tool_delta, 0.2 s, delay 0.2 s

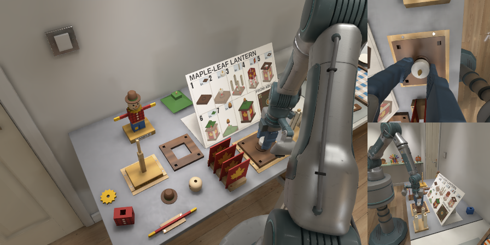R 303 795 627, 0 100 1, 15 1 -99, 36. Base. Camera 852, 0 73 68, 100 1 0

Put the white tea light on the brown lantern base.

R499498518500500500494 B500500500
